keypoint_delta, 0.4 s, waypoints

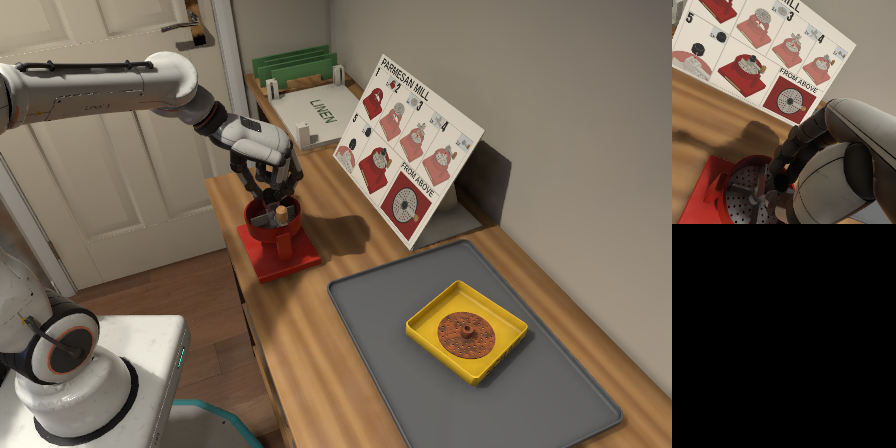R -161 619 819, -1 100 1, 98 0 20, 19, tips 22 45 176, 34 85 178, 8 86 177, -14 60 79, -31 60 73. Camera 786, -3 66 75, 100 4 0

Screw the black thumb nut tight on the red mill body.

R500501500517499513484499478t501528490i497485495m500488495r500500500l501500500
